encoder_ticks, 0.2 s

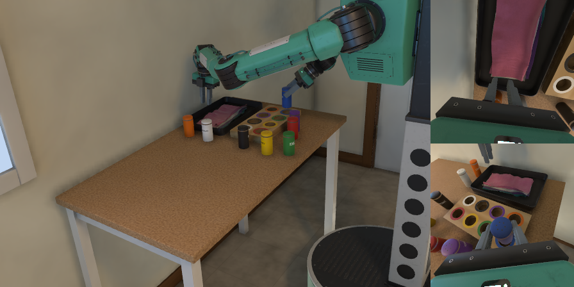R joints 72 50 -116 130 -1 -51 -97, 480 -111 119, 63 44 -64, 58 -81 2, 41. L joints 68 15 -73 59 63 -85 -48, 746 108 115, 8 1 -100, -100 0 -8, 22. Torso joints 726. Base. Camera -401 1534 779, 56 -71 -43, -81 -59 -8
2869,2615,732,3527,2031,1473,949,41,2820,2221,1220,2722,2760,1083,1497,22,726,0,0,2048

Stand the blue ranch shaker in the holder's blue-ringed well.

2860,2613,732,3520,2023,1477,952,35,2820,2221,1220,2722,2760,1083,1497,22,726,0,0,2048
